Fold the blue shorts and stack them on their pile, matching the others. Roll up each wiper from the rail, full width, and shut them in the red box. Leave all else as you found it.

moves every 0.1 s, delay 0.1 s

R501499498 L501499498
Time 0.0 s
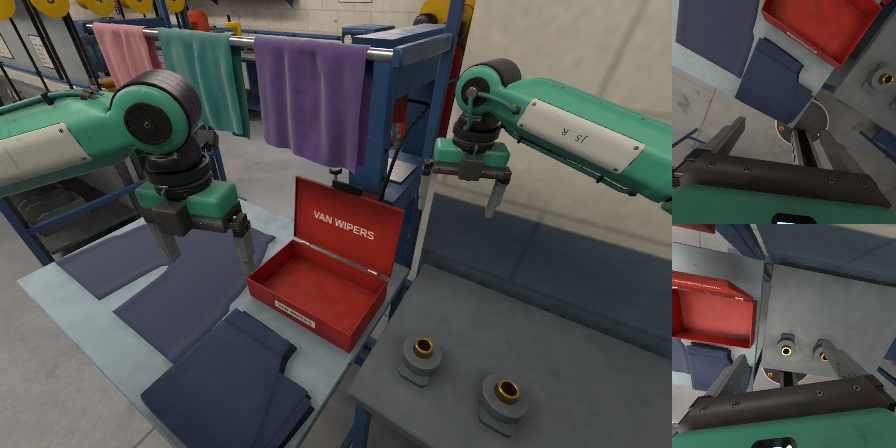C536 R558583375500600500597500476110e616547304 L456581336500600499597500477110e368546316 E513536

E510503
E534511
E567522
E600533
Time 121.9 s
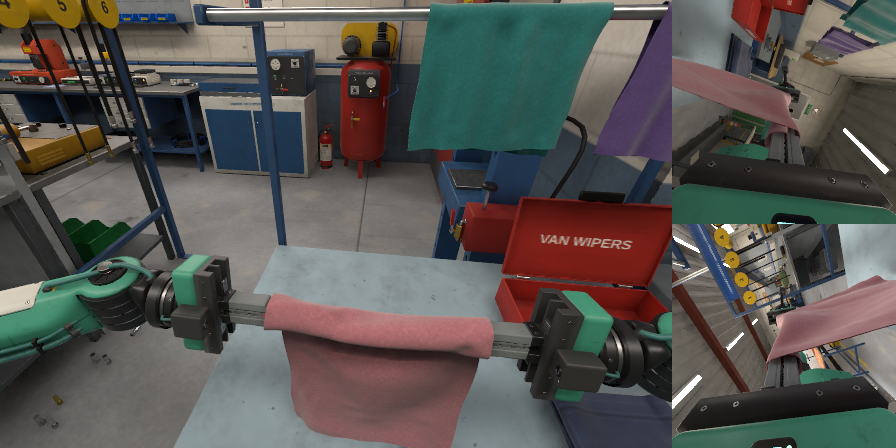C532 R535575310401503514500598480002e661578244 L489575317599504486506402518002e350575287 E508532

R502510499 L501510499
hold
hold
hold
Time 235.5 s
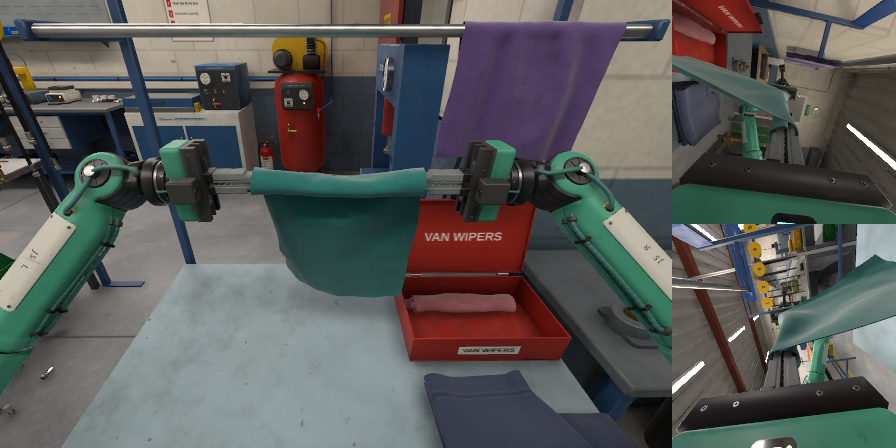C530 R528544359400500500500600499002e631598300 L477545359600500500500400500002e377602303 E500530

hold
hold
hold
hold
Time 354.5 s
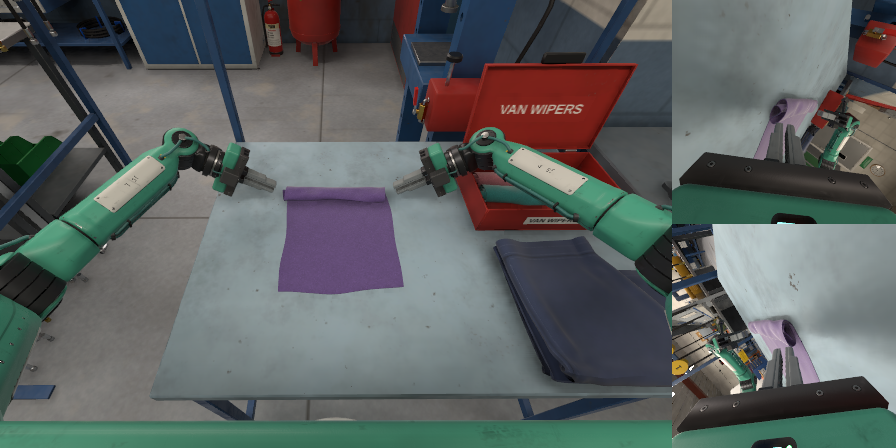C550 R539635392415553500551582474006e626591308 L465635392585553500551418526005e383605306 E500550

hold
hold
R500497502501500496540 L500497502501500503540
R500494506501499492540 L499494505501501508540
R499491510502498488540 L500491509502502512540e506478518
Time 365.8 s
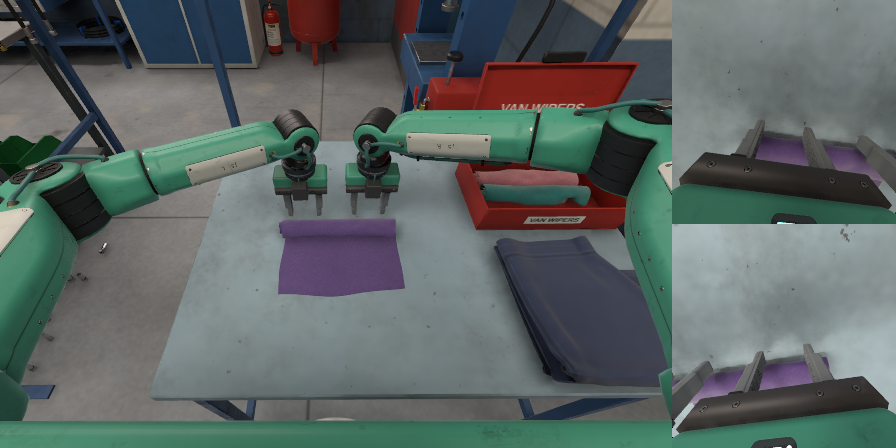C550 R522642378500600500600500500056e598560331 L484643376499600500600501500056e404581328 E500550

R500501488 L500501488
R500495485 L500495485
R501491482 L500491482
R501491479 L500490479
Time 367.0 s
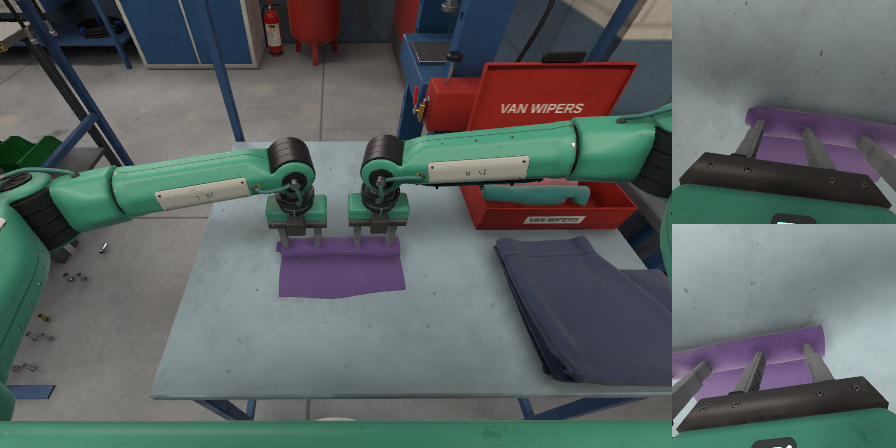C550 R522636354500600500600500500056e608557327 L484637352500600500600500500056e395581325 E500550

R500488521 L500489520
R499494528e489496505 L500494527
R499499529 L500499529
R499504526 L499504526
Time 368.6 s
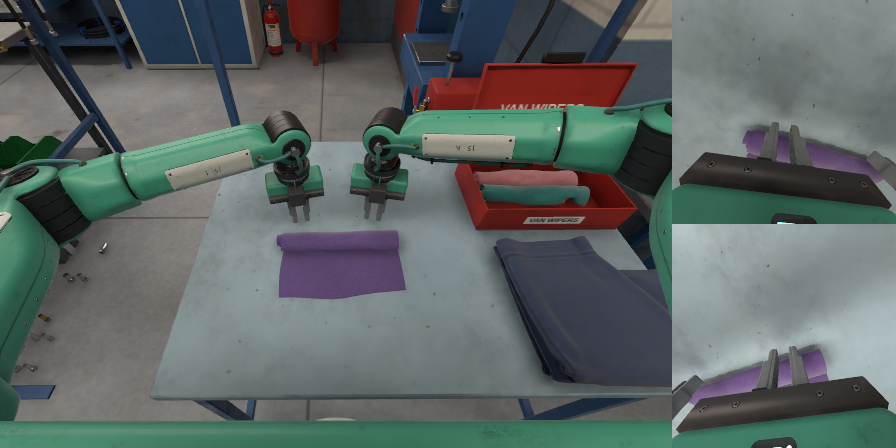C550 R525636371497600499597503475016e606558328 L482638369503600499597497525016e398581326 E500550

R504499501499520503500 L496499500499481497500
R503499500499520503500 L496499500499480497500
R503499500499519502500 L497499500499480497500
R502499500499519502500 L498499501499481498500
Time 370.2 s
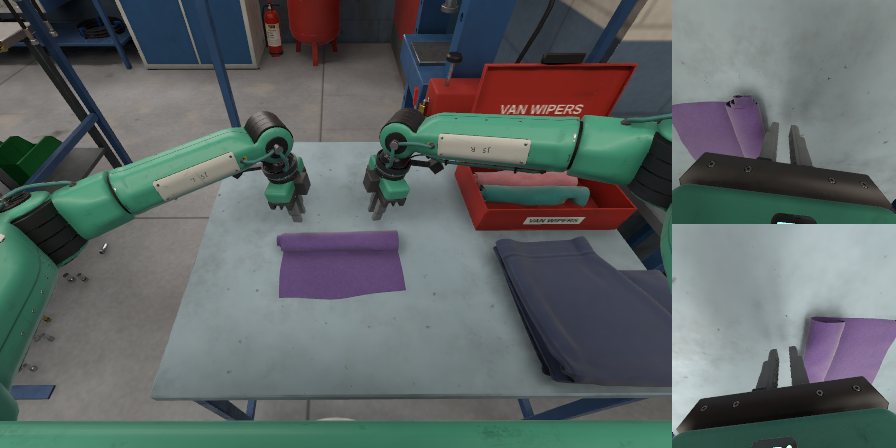C550 R525637373484599499518502402016e610561326 L482638371516599500516497599016e394589322 E500550

R497500500498514501500 L504500499498485499500
R497500500499510501500 L503499500499489499500
R498500500499506500500 L502499500499494499500
R500500499500502500500
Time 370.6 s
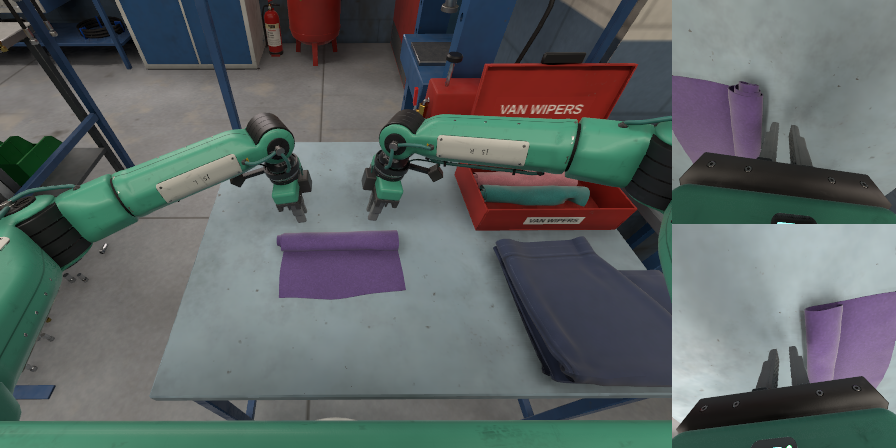C550 R523638374483598500502500400016e610562326 L483639372518598500499500600016e395590322 E500550

hold
hold
R500504497 L499504496
R499509496 L499509494501500501500
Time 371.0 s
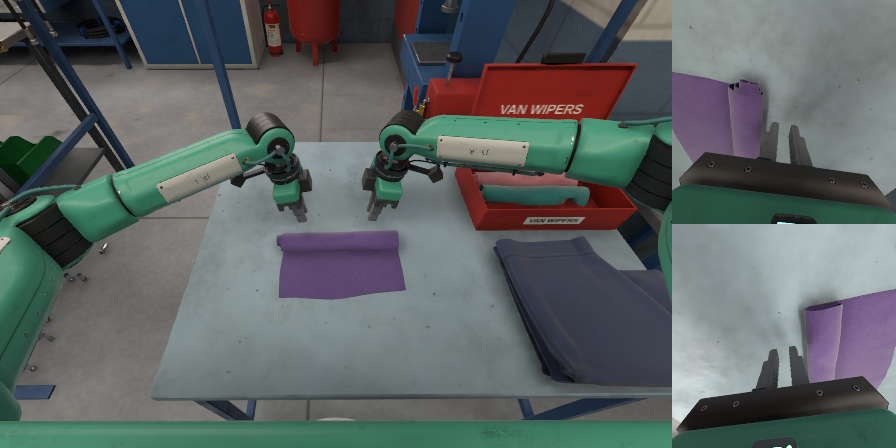C550 R523639374482598500502500400016e610562326 L483639371518598500499500600016e395590321 E500550

R499511494 L499512493
R500509492 L500510492
R500506490 L500506491
R500501489e502498499 L500500490
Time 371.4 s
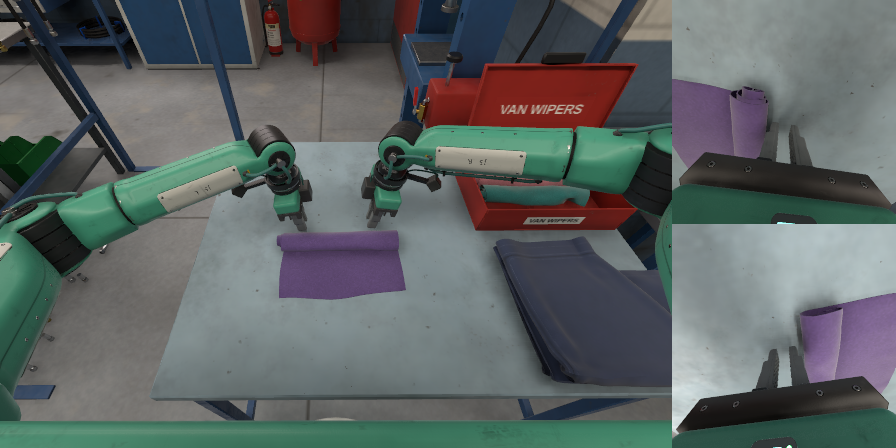C550 R523643371482598500502500400016e611564325 L483644368517599501498499600016e394592320 E500550

R500495486 L500495486
R501491482 L500492482
R501492479 L500492479
R501493477 L501493477
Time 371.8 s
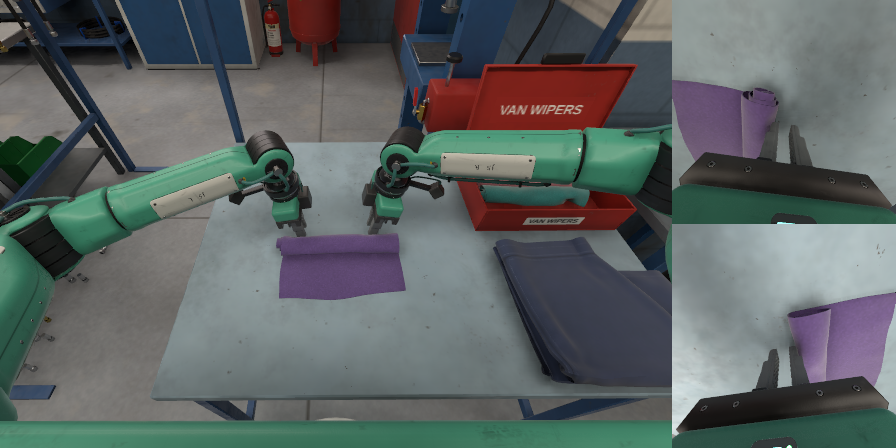C550 R523641364482598500502500400016e614562324 L483642361517599501498499600016e391592318 E500550

R501496471 L501496471
R501498465 L501499464
R501499465 L501500465
R501499470 L500499470
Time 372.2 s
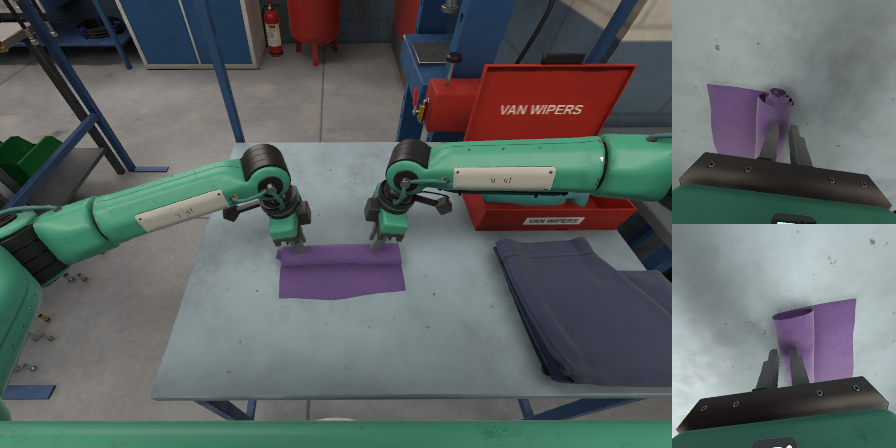C550 R524640351482598500502501400016e618562321 L483641349517599501498499600016e387594316 E500550

R501497477 L500498477
R500494485e502495499 L500495485
R500486497e499489501 L500486497
R500481508e497489502 L500480508
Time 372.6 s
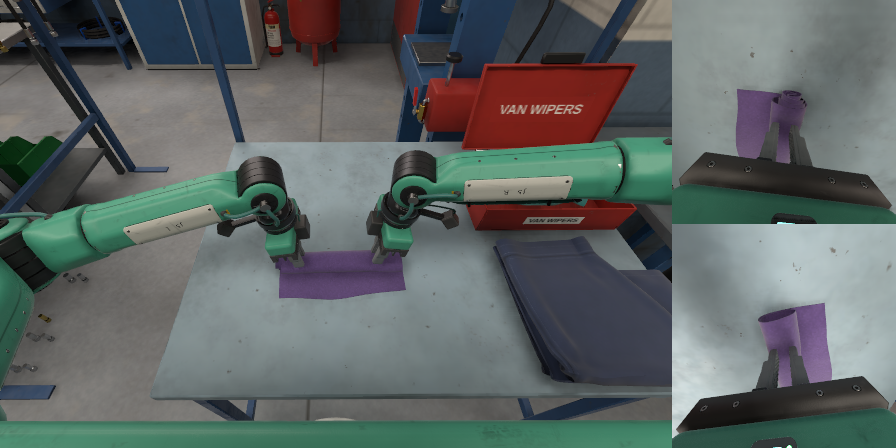C550 R524637345482598500502500400016e620559320 L483637343517599501498499600016e385593315 E500550

R499484518e496493503 L500484518
R499494523 L500493524
R499498527 L500498527
R499500528 L500499528
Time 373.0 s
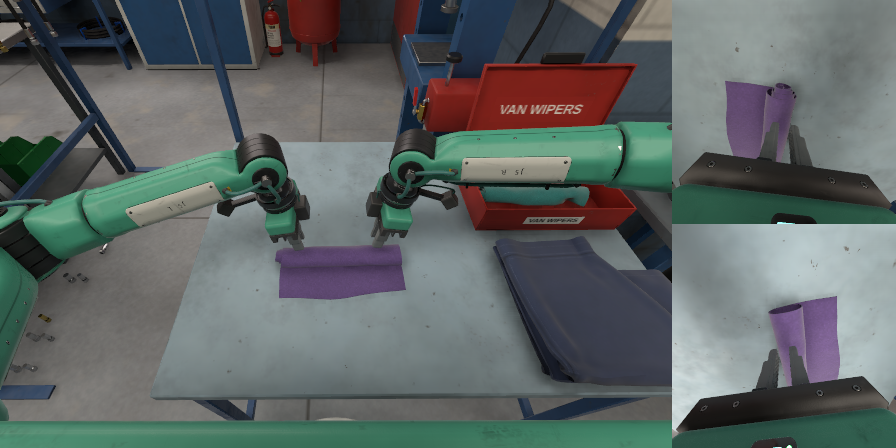C550 R524633355482598500502500400016e618558322 L483634352517599501498499600016e388590318 E500550

R499504526 L499503526
R499508522 L499507522
R500506513 L499506513
hold
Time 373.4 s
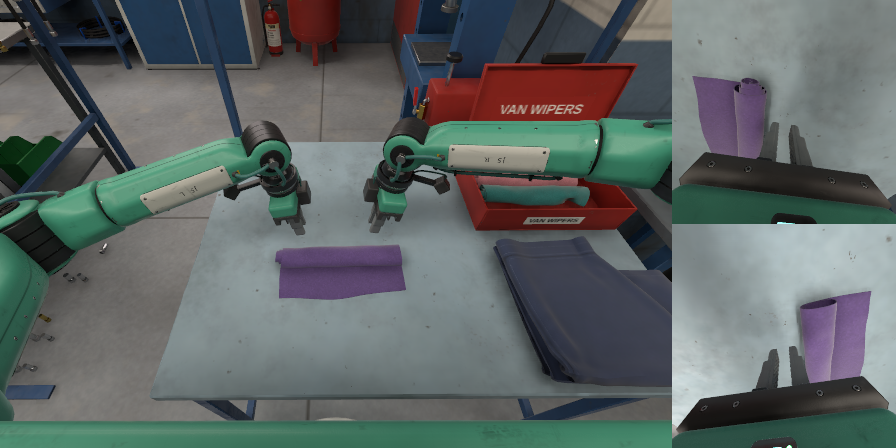C550 R523636364482598499502500400016e614560323 L483636361517599501499500600016e391590319 E500550

hold
L500499498
R500500499 L500501499
R499506499 L500507497
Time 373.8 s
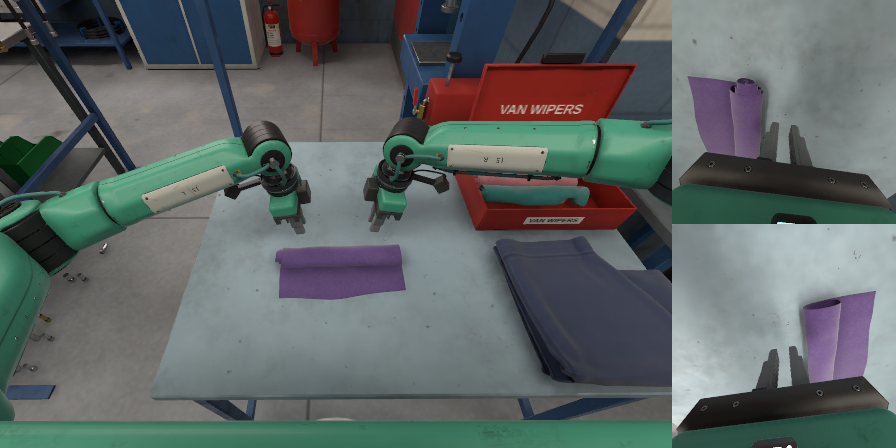C550 R524636364482598500502500400016e614560324 L483637361517599501498499600016e391590319 E500550

R499513498500501499500 L500513495
R499516495 L500515493499500499500
R499514492 L500513491
R500508490 L501508490500500500500
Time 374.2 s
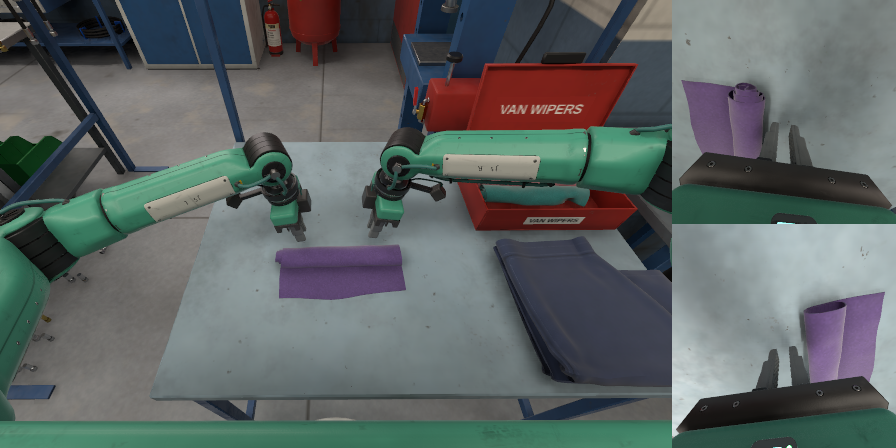C550 R523642362483599500501500400016e614563324 L483642359518598500498500600016e390593317 E500550

R501502489 L501502489
R501495485 L501495486
R500491482 L500492482
R500491480 L500491479
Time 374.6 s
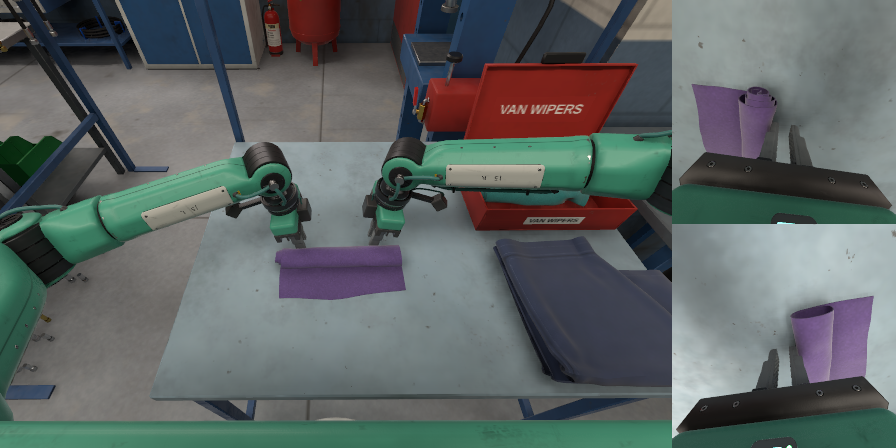C550 R523641357483599500501500400016e616562323 L483642353517598500498500600016e388594316 E500550

R501493477 L500493477
R501496470e507495496 L501496470
R501499464 L501499464
R501500465 L501500465
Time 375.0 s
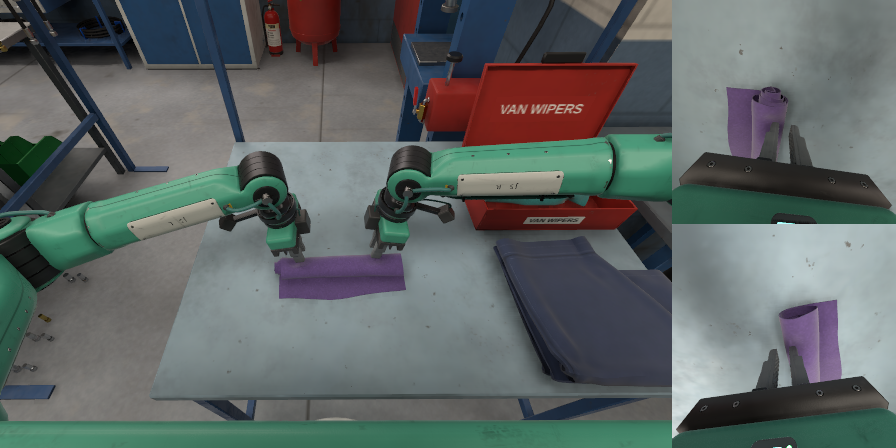C550 R523639345483599500501500400016e619560321 L483640341518598501499500600016e385594314 E500550

R501499471 L501499471
R501497478 L501497478
R500494484 L500494484
R500486496 L500487496
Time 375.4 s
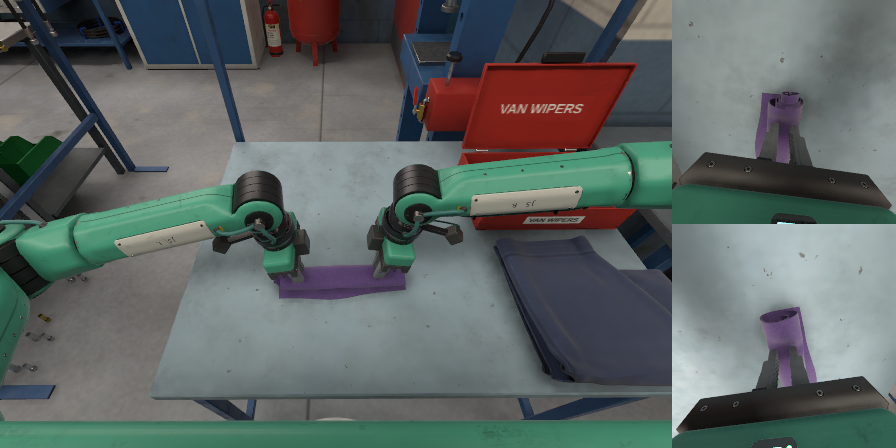C550 R523638335483599500501500400016e621560319 L483639332518598501498500600016e384595313 E500550

R500480508 L500481508
R499485519 L500485519
R499494524 L499493524
R499498527e492498505 L499498527
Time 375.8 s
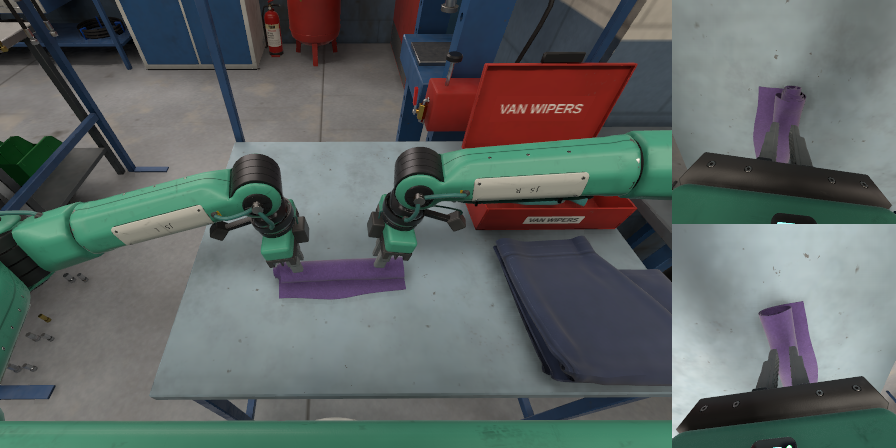C550 R523633342483599500501500400016e620558320 L483633339517598500498500600016e385592315 E500550

R499499528e492498506 L499499528
R499504526e491501507 L499503526
R499508522e492506505 L499508522e505502503
R500506513 L500506513
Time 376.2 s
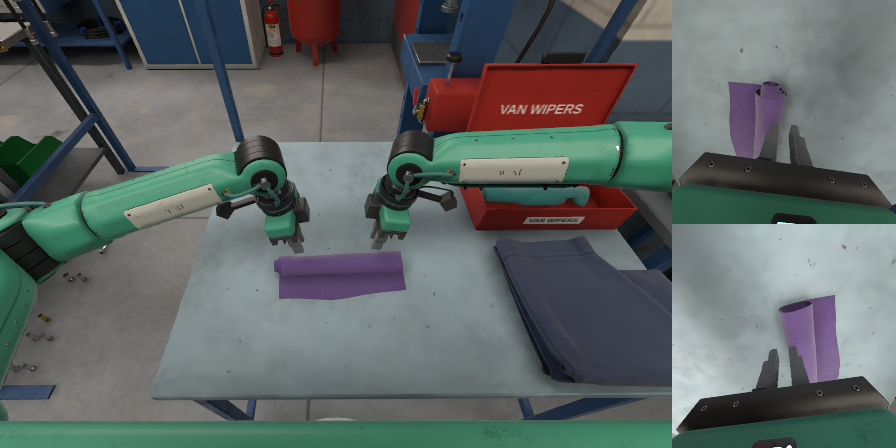C550 R523635353483599499501500400016e617558322 L483635350518598500499500600016e387591317 E500550

hold
R500499499
hold
hold
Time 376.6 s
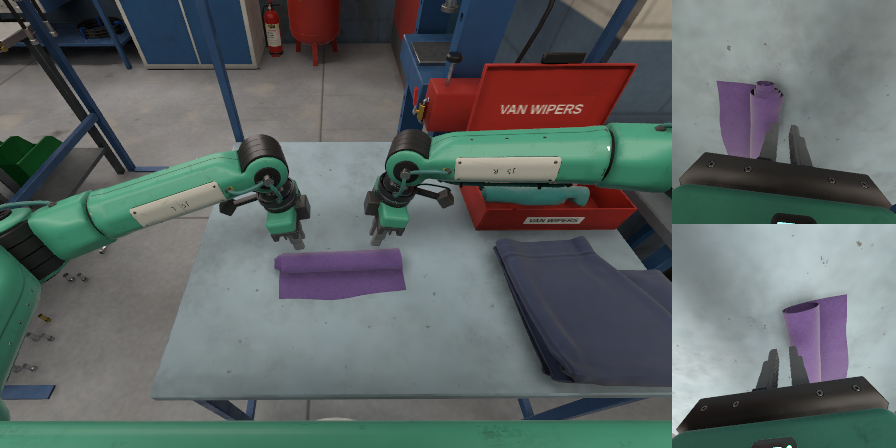C550 R523635354483599500501500400016e617558322 L483636351517598500499500600016e388592317 E500550

hold
L500500500
R500500500
hold
hold
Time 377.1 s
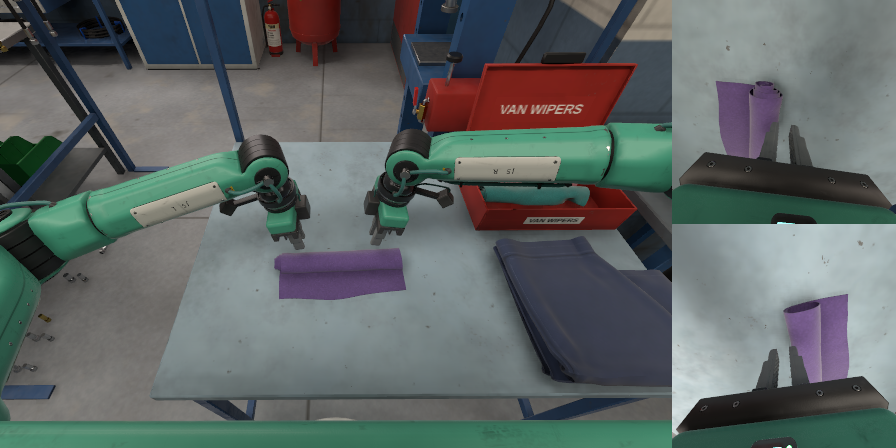C550 R523636355483599500501500400016e617559322 L483636351517598500498500600016e388592317 E500550

hold
R499505508 L499505509
R499512516500499501500 L499512517
R499517511 L499517512
R500517500 L500517501
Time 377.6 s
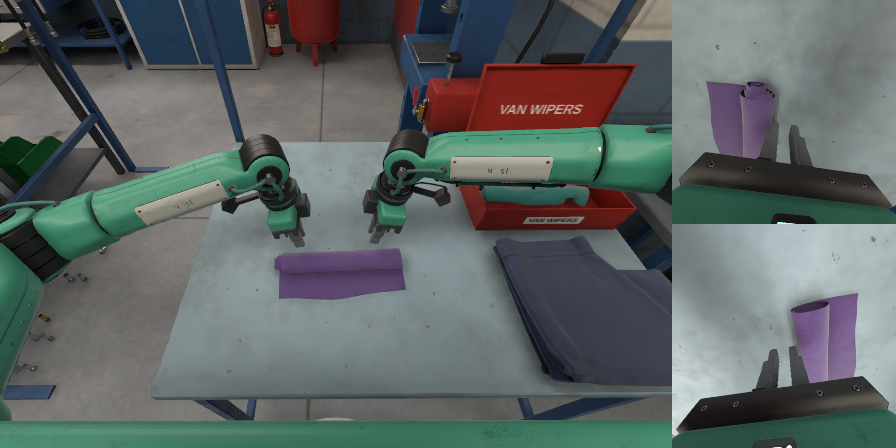C550 R523639359482598499502500400016e615562323 L483640356517598500499500600016e389593317 E500550

R501510492 L500510492
R501502489 L500502489
R501496485 L500495486
R501493482 L501492482
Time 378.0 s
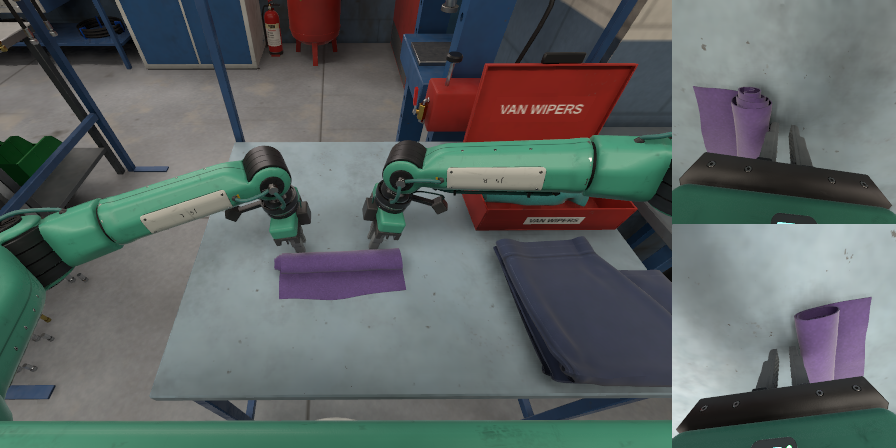C550 R523643356482598500502500400016e616563322 L483643353517598500498500600016e388595316 E500550

R501492480 L501492479
R500493477 L501494477
R501496469 L500496469
R501498461e508497495 L501498461
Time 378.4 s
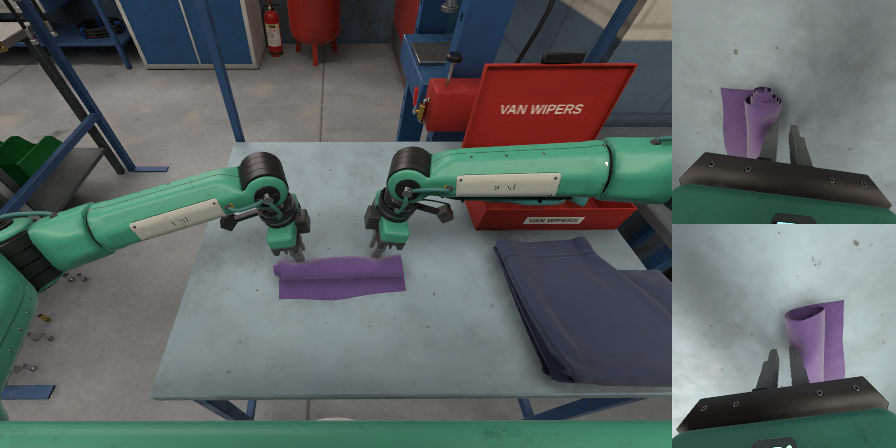C550 R523640347482598500502500400016e619562320 L483641344518598501498500600016e385595314 E500550

R501499462 L501500462
R501498468 L501499468
R501496476 L500496477
R500491485 L500491485
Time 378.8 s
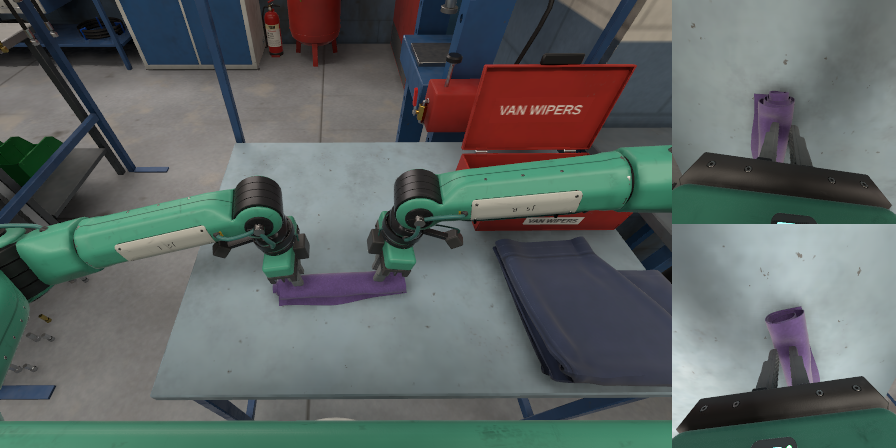C550 R524640333482598500502500400016e622561319 L483641330518598501498500600016e383597312 E500550

R500484499 L500484499
R500481512 L500481512
R499486523 L500486523
R499495528 L499494528
